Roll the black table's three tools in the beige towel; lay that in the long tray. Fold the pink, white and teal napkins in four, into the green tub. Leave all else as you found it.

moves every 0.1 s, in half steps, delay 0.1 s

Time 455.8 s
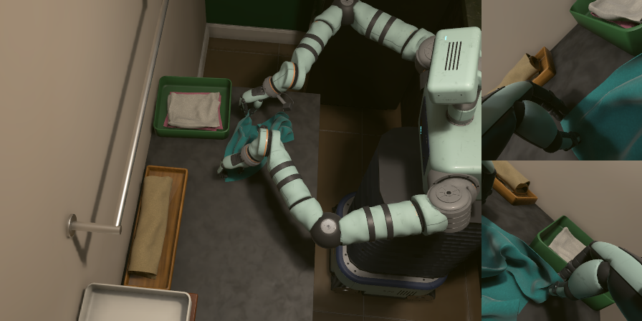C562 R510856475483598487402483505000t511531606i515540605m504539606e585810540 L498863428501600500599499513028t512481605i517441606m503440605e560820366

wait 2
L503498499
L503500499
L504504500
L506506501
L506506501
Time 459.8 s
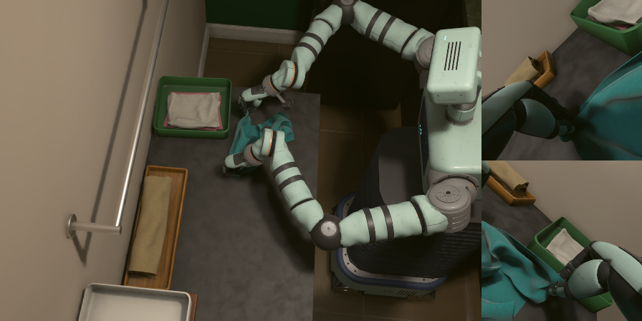C562 R509853475481597488402482504000t511531606i515540605m504539606e585809540 L500861427496600500599504511000t512467605i517456606m503457606e561820363

R505468491506504510500 L514450480502512517500e507480460
R506470485506506510500 L515452479503514518500
R506468482506506510500 L516452477503514518500
R506466478506504510500 L518454473503514518500
R506466478506504510500 L518454473503512518500
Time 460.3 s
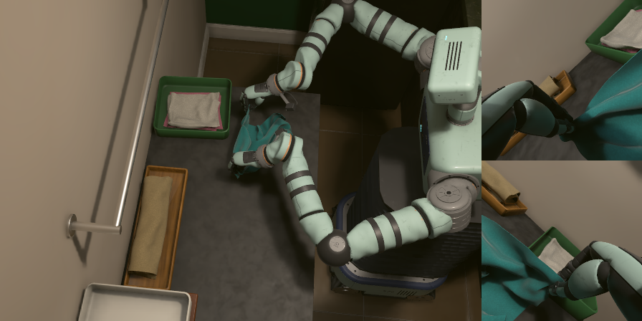C562 R509845473473596494404473507000t511531606i515540605m504539606e584806538 L503848423478598503598522500000t512466606i516456606m503457606e563815351

R508462479506504510500 L517454475503512515500
R510462478506504510500 L519454476503510515500
R510462478505504512500e490482482 L517454475500504516500
R513460478505502512500 L517454475499500513500
R516456477505500512500 L519454476499500513500
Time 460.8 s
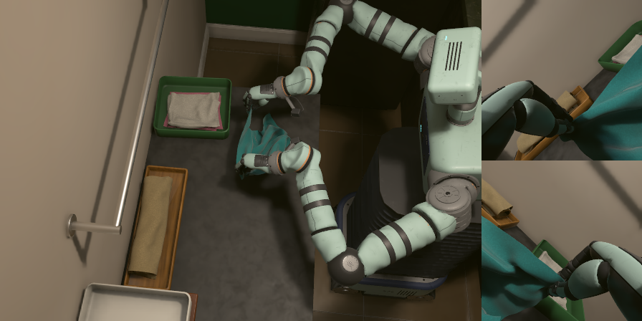C562 R511836467463593499408463509000t511531606i515540605m504539606e581802534 L506835416463593508592537491000t512466606i516456606m503457606e568812339

R518456478504500514500 L519456476499498513500
R520456474504502514500 L520456474497498512500
R521456475505502512500 L519458476497498512500
R519460479504502509500 L516462477498498511500
R516466481502502508500 L514468480499500509500
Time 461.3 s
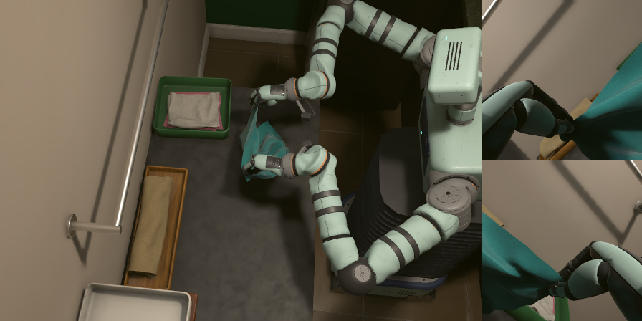C562 R515824461452588503413452508000t511531606i515540605m504539606e579797529 L511824409452587506587549492000t512466606i516456606m503457606e573807332

R514472485502500508500 L510476487499500506500
R511482490 L508482491500498504500
R506490497
hold
hold
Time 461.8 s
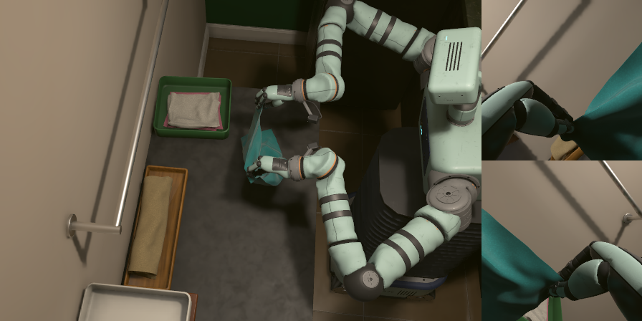C562 R517818457448585505415447508000t511531606i515540605m504539606e578794526 L513818405447585506584553493000t512466606i516456606m503457606e575805329

hold
hold
L503496502
hold
hold
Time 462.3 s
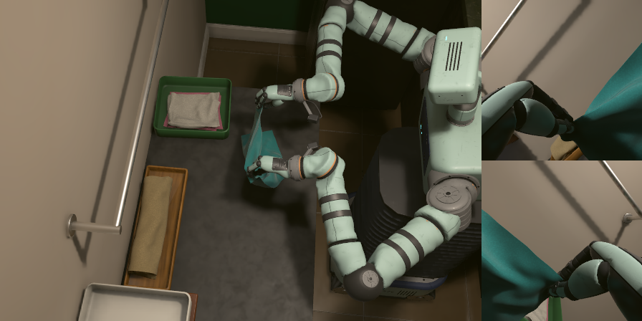C562 R517818457448585505415447508000t511531606i515540605m504539606e578794526 L513818405447585505584553493000t512466606i516456606m503457606e575805329

hold
R507486495501500503500 L506486497499500502500e504490493
R512474491501500505500 L512476491499500506500
R516464484502500508500 L517466482500500507500
R520458482501500510500e497478482 L519458479501500510500
R521454480500500512500e498474483 L519454479501500510500
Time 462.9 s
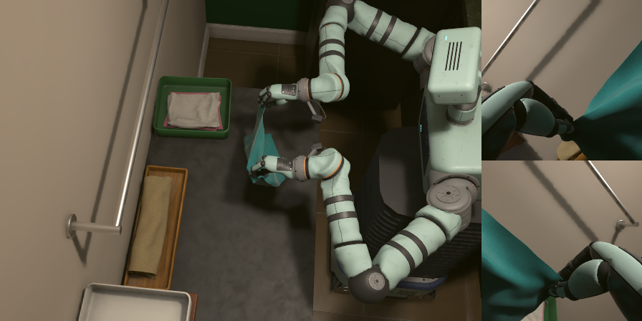C562 R519813455444583506418444507000t511531606i515540605m504539606e578792525 L515813402444582505582557492000t512467606i516456606m503457606e577802327

R520454482501500510500 L519452479501500510500
R519454483501500510500 L518452481501500510500
R517454482501500510500 L517454482501500510500
R517454482501500510500 L517452482501500510500
R519452483501500510500 L518452481501500510500
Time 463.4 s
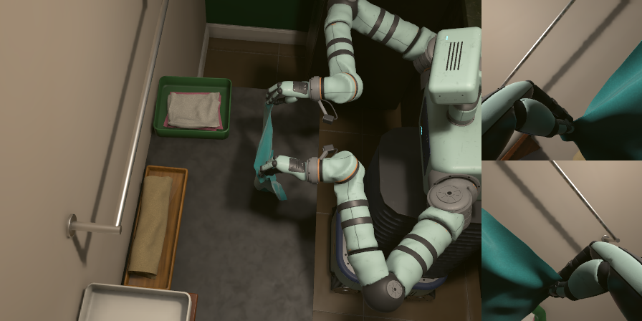C562 R524800449436577506424436507000t511531606i515540605m504539606e577785520 L519800396436576507576565493000t512467606i516456606m503457606e584797321

R518450485501500510500 L519452483499500509500
R518452485499500509500 L517452482499500509500
R517452487499500509500 L516452484501500510500
R517452487501500510500 L515450486501500510500
R514456488501500510500 L514454488500500507500
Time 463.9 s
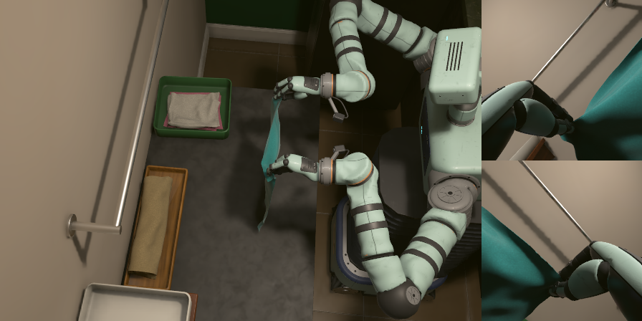C562 R528787445430571507429429506000t511531606i515540605m504539606e578779516 L523788391429570507570571493000t512467606i516456606m503457606e590792317

R512462491500500507500 L513462489500500507500
R510470494500500504500e506482494 L510470492
R508478498500500504500 L507478495500500504500
R506488501 L505486499
L503494502
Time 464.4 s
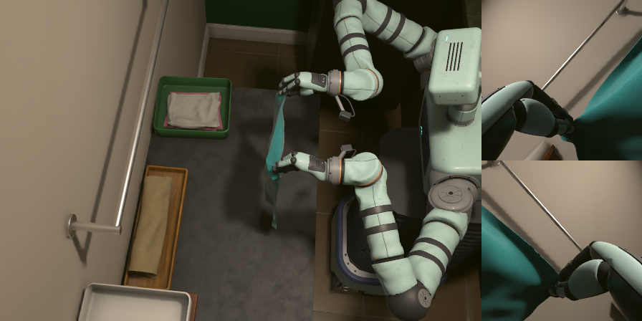C562 R530780442426567507433426506000t511531606i515540605m504539606e579774513 L525780388426567507566575494000t512467606i516456606m503457606e594789315

hold
hold
hold
hold
hold
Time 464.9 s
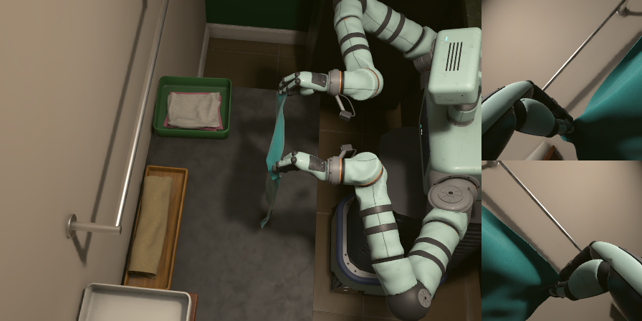C562 R530780442426567507433426506000t511531606i515540605m504539606e579774513 L525780389426567507566575494000t512467606i516456606m503457606e594789315

R505496503
hold
hold
hold
hold
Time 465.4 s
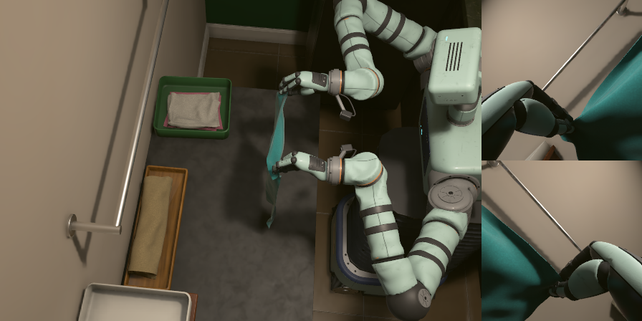C562 R530779442426567507433426506000t511531606i515540605m504539606e579774513 L525780389426567507566575494000t512467606i516456606m503457606e594789315

hold
hold
hold
hold
hold
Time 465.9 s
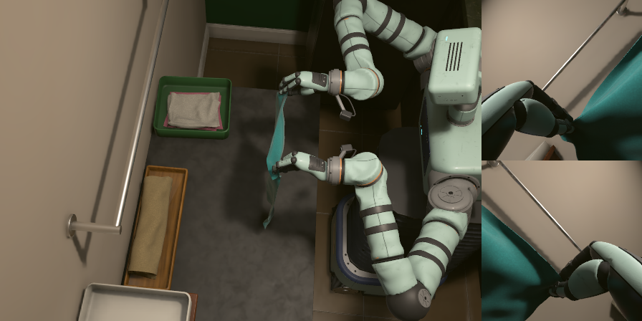C562 R530779442426567507433426506000t511531606i515540605m504539606e579774513 L525780389426567507566575494000t512467606i516456606m503457606e594789315

hold
hold
hold
hold
hold
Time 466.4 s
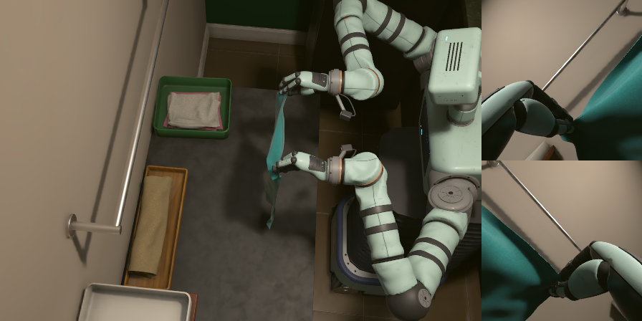C562 R530779442426567507433426506000t511531606i515540605m504539606e579774513 L525780389426567507566575494000t512467606i516456606m503457606e594789315

hold
R495506504501500498500 L494504503499500497500
R485516505500500496500 L485514503500500496500
R475524504499500495500 L475524504499500495500e487510506
R469528505500500493500 L469528505500500493500e483510509
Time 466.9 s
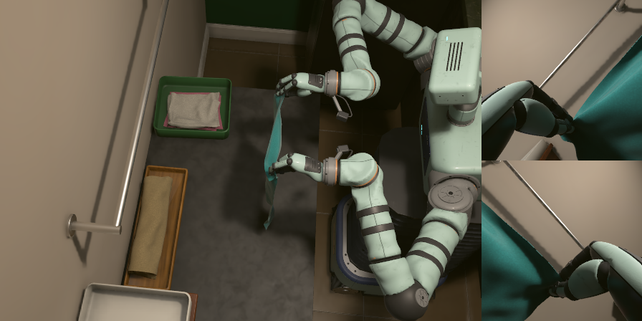C562 R527782443427568507432427506000t511531606i515540605m504539606e579775513 L522782389427568507568573494000t512467606i516456606m503457606e593790315

R466530506498500492500 L466530506500500493500
R466530506498500492500 L469530505500500493500
R468530507500500493500 L467530504498500492500
R466530506500500493500 L465528505498500492500
R466530506498500492500 L465528505500500493500
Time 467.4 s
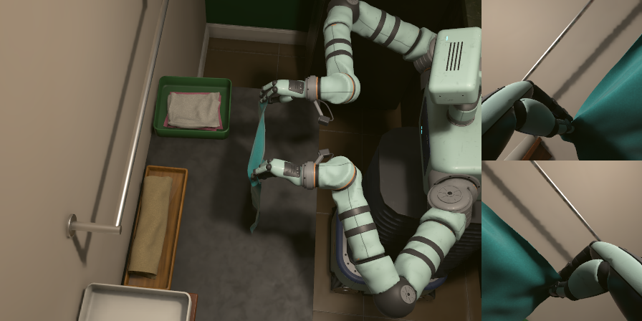C562 R517792444433574507426433507000t511531606i515540605m504539606e576781513 L513792390433574507574567493000t512467606i516456606m503457606e589793318

R466528506498500492500 L466528506500500493500
R466526506500500493500 L466528506498500492500
R465528508500500493500 L465526508500500493500
R464528507498498492500 L464526507500500493500
R464526507498498492500 L465526505500500493500
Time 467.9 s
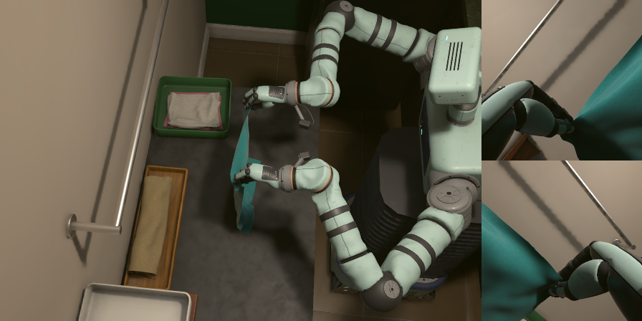C562 R507801445440579506421439508000t511531606i515540605m504539606e574787512 L502801391439579506579561493000t512466606i516456606m503457606e583798322

R464526507500500493500 L464526507500500493500
R464524507499500495500e494512490 L462526506498500492500
R464526507499500495500 L462524506497500494500
R464524507500500493500 L464522507499500495500
R464524507498500492500 L464524507500500493500
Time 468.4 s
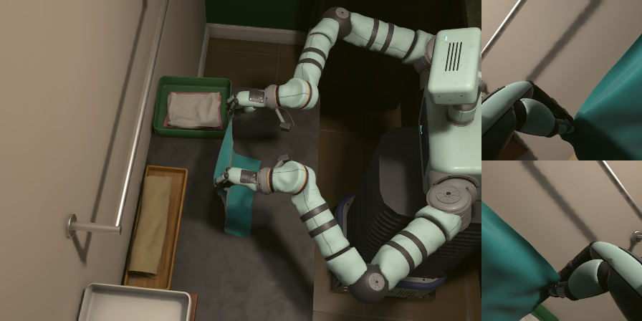C562 R496809446446584506417445508000t511531606i515540605m504539606e573791510 L491809392446584505583555492000t512466606i516456606m503457606e577802327

R464526507497500494500 L465526505500500493500e481508524
R464528507499500495500 L465526505499500495500
R466530506500500496500 L466528506499500495500
R468532507500500496500 L469532505500498496500
R471532506499498495500 L469532505500498496500
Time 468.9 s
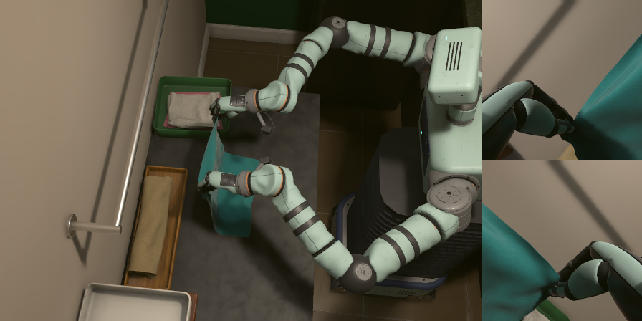C562 R485818447451587505413451508000t511531606i515540605m504539606e571795505 L480818393452587505587549492000t512466606i516456606m503457606e572805333

R475528504 L472528504499500497500
R479524504499500497500 L479524504499500497500
R486518504 L486516504
R492512502 L492510502
R496504502500500500500 L497504501500500500500
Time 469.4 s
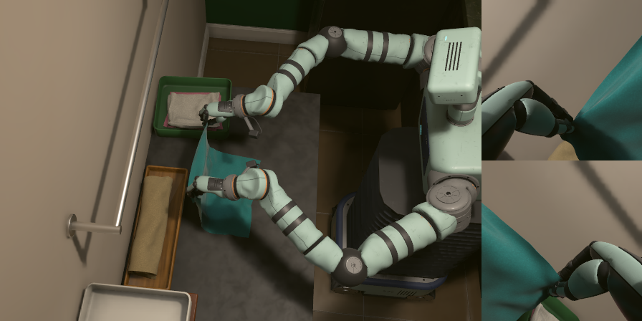C562 R479826447455589505411454508000t511531606i515540605m504539606e570800500 L474826393454589505588546492000t512466606i516456606m503457606e569809339

hold
hold
hold
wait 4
R505506503 L503504502
R505516503 L503516502500502500500
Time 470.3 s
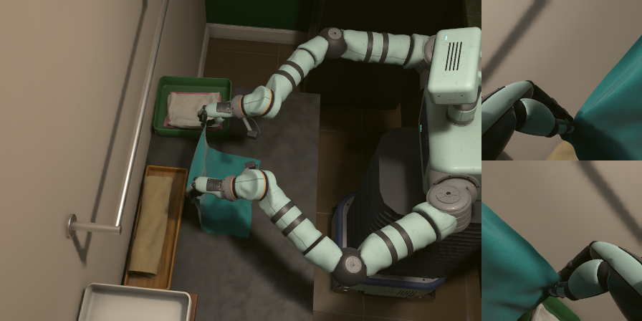C562 R478826447455589505411454508000t511531606i515540605m504539606e570800500 L473826393454589505589546492000t512466606i516456606m503457606e569809339

R506526501500502500500 L503528502
R509534501498504499500e499514495 L503534502500502500500
R518532501 L512530500
R528524500501502503500 L522524499499502502500
R536518498 L532516498
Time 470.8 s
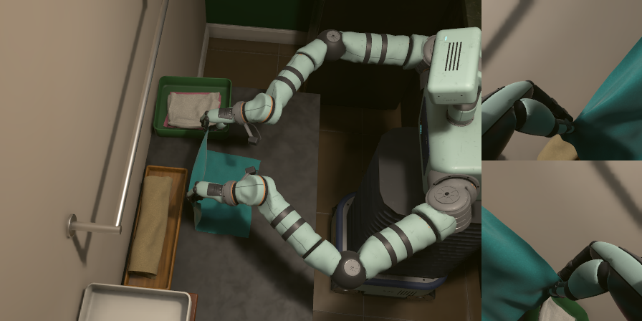C562 R480834447455589505411455510000t511531606i515540605m504539606e570803501 L474834393455589506588546491000t512466606i516456606m503457606e569813338

R540512498 L539512497
R541510497 L541510497e516502477
R541512497 L540512496500502500500
R539516497500502500500 L537516496
R536518498 L536518498501500503500
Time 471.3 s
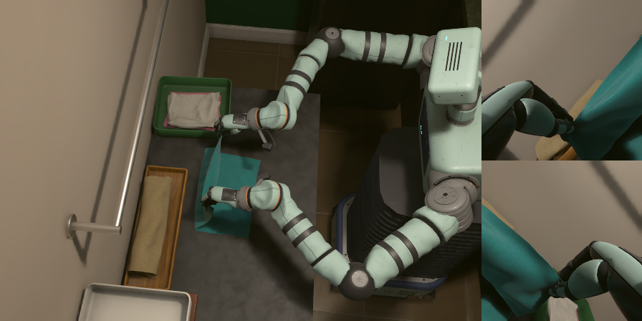C562 R490839446454588506412453510000t511531606i515540605m504539606e570807506 L483839392453588506588547489000t512466606i516456606m503457606e574815331

R536522498499500502500e502512508 L533520499
R534522497 L532522498
R533522499502502501500 L532524498500502500500
R532526500502502501500 L532524498
R532526498 L529526498
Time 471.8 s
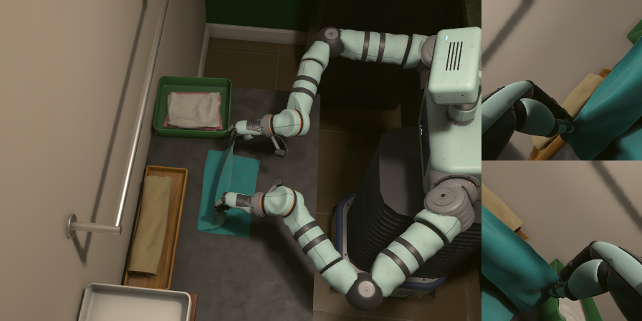C562 R499845445452588506413452511000t511531606i515540605m504539606e571810508 L492846391452588506587548489000t512466606i516456606m503457606e579819326

R529526498499500502500 L529526498499500502500
R526526499 L526524499501500503500
R522522499502500501500 L522522499501500503500
R517516498502500501500e499508497 L517516498
R512510500 L512510500
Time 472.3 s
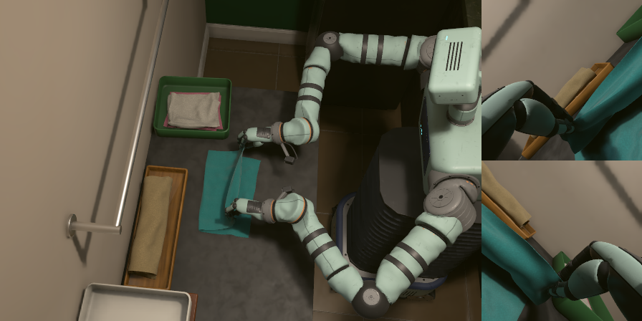C562 R506853444451587507414451511000t511531606i515540605m504539606e572816510 L499853390451587507586550489000t512466606i516456606m503457606e583824323

hold
R503498502
L503496502
hold
hold
R506498497 L503498495499502502500
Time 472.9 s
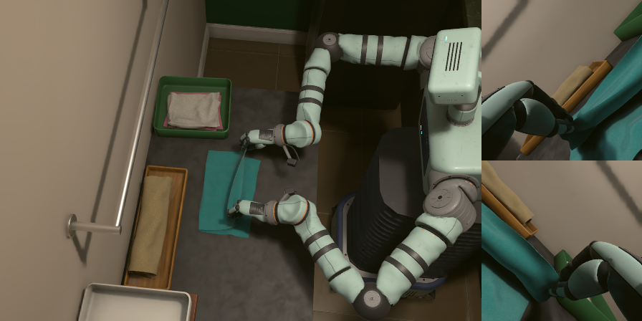C562 R507855444451587507414450511000t511531606i515540605m504539606e572817510 L500855390451587507586550489000t512466606i516456606m503457606e584825322

R510498492499502502500 L503498490
R514500488 L506500485
R517504487501502503500 L507504483501502503500e512492488
R518506485501504503500 L507506483501504503500e512494488
R519508488501504503500 L508506486501504503500
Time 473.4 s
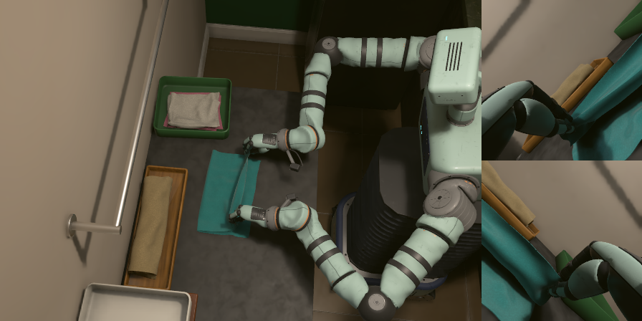C562 R510856441450586508415449512000t511531606i515540605m504539606e571819507 L501856387449586508585552487000t512466606i516456606m503457606e586824320

R519510491500502504500 L511508490501502503500
R521510492501502505500 L511510493500502504500
R519514495501502505500 L510512494500502504500
R515516497501502505500 L511514497501502505500
R512516500501502505500e502510492 L510516499501500505500
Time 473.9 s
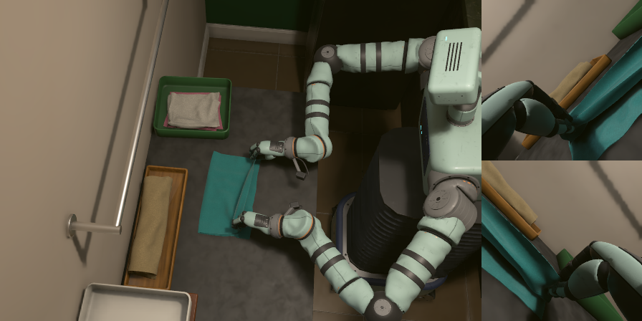C562 R514860438446584509417445514000t511531606i515540605m504539606e572824504 L503860384446584510583554486000t512466606i516456606m503457606e590825317

R509514501500500504500 L507516500500500504500
R506510501 L506512501500500504500
R503506502501500503500 L505506503
R503502502 L503500502
hold
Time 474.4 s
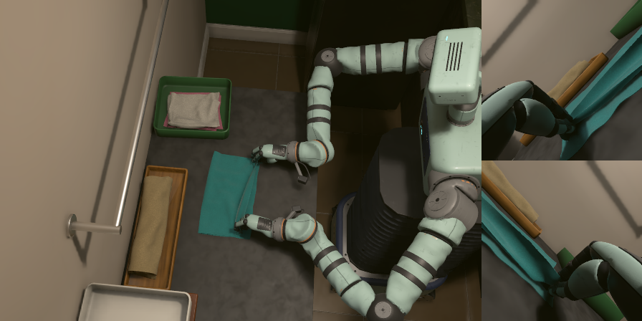C562 R516864438443582510419442514000t511531606i515540605m504539606e572827503 L504864384444582510581557486000t512466606i516456606m503457606e592829317

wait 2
Lt502482493i501511496m501506497
L502494501t501494497i502501499m500498499
L503494499t500508499i502489501m500489500
L504494500t500512499i501486500m500489500
Lt500515499i500484499m500487499
L503494502t500509500i500493499m500493499
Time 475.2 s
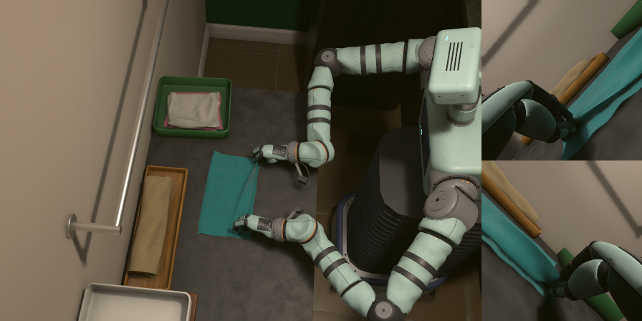C562 R516864438443582510419442514000t511531606i515540605m504539606e573827503 L505863384444582510581557486010t513471605i518448606m503449606e592829317

Lt500503500i500499499
L503496502t500501500
hold
Lt500501500
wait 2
L504486500499502495500t500508500i500494500m500494500
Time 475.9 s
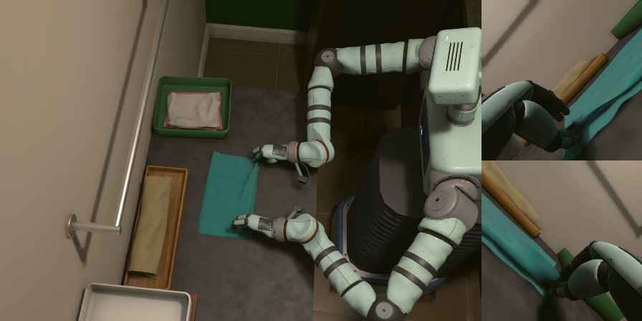C562 R516864438443582510419442514000t511531606i515540605m504539606e573827503 L505863384444582510581557486024t513479604i518442605m503442605e592829316

L506476501497504489500t500513500i500490500m500490500
L507472504497508482500t500511500
L507472509495512476500t500505500
L505476515495516474500i500498500
L506482522495518474500
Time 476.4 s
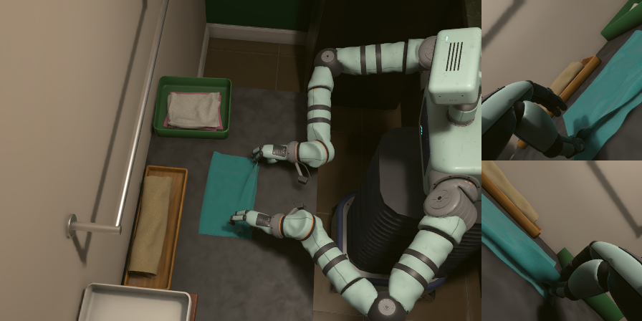C562 R516864438443582510419442514000t511531606i515540605m504539606e573827503 L506858385458590511587544478045t513490604i518433605m503432605e590819316

L505484531495520474500
L505486535495520474500
L503490539495518474500
L503492541494518475500
L503494541493518477500e462480538
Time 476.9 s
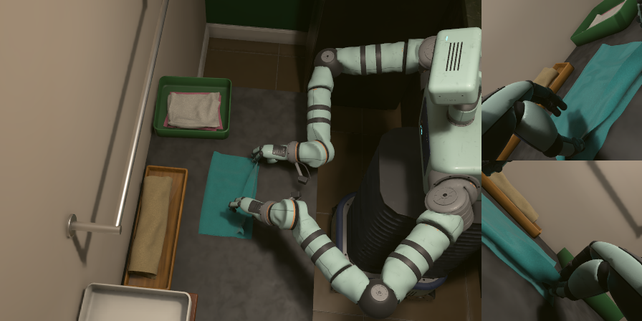C562 R516864438443582510419442514000t511531606i515540605m504539606e573827503 L508856393483598511590520460045t513490604i518432605m503432605e583810321

L503498541492516479500
L505500542492516482500
L503504541492516482500
L503510539491516481500
L503514534490516482500
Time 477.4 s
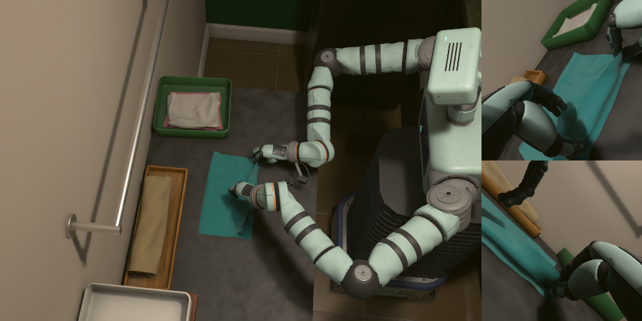C562 R516864438443582510419442514000t511531606i515540605m504539606e572827503 L509857404504600505584499446045t513490604i518432605m503432605e574806331

L504518525492512486500
L504522516495506493500
L505520507498502496500
L502512504
L502504501
